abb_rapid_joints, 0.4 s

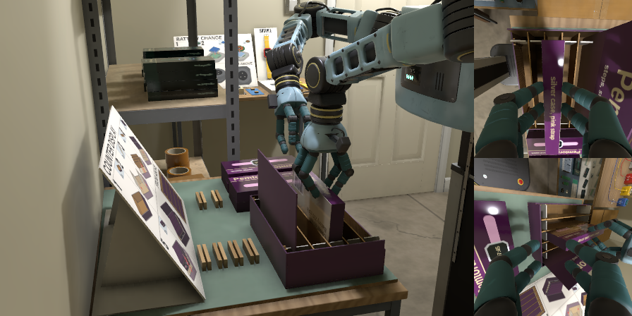R joints 110 70 -122 132 -73 42 140, 371 -104 183, 7 62 -78, -3 79 62, 37, tips 19 -27 131, 19 27 131, -19 27 131, -19 -27 131. L joints 111 33 -117 119 -82 68 80, 388 86 153, 2 0 -100, 100 -1 2, 21, tips 19 18 130, 19 -19 131, -19 -19 130, -19 18 130. Torso joints 736. Base. Camera 750 890 525, -22 -92 -34, -97 24 -2
T_ROB_R: MoveAbsJ [110.3,69.5,-121.8,132.4,-72.7,41.7,139.9], vmax, fine, tool0;
T_ROB_R: g_MoveTo 37.4;
T_ROB_R: Set_thumb [18.6,-26.8,131.3];
T_ROB_R: Set_index [18.6,26.8,131.1];
T_ROB_R: Set_middle [-18.6,26.8,131.1];
T_ROB_R: Set_ring [-18.6,-26.7,131.0];
T_ROB_L: MoveAbsJ [111.2,32.8,-116.9,118.7,-82.4,68.3,79.7], vmax, fine, tool0;
T_ROB_L: g_MoveTo 20.5;
T_ROB_L: Set_thumb [18.5,18.0,129.7];
T_ROB_L: Set_index [18.6,-18.8,130.7];
T_ROB_L: Set_middle [-18.6,-18.9,130.5];
T_ROB_L: Set_ring [-18.6,18.0,130.1];
Set_torso [736.5];
Set_base [0.0,0.0,0.0];

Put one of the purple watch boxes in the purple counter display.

T_ROB_R: MoveAbsJ [110.3,69.5,-121.8,132.4,-72.8,41.6,139.8], vmax, fine, tool0;
T_ROB_R: Set_thumb [18.5,-27.0,131.3];
T_ROB_R: Set_index [18.6,26.6,131.4];
T_ROB_R: Set_middle [-18.6,26.6,131.4];
T_ROB_R: Set_ring [-18.6,-27.3,131.6];
T_ROB_L: MoveAbsJ [107.1,30.3,-120.5,115.4,-85.5,64.3,79.3], vmax, fine, tool0;
T_ROB_L: g_MoveTo 5.7;
T_ROB_L: Set_thumb [18.5,-3.0,120.7];
T_ROB_L: Set_index [18.6,17.2,108.7];
T_ROB_L: Set_middle [-18.6,16.0,109.6];
T_ROB_L: Set_ring [-18.6,-15.6,110.4];
Set_base [-0.1,0.1,0.0];
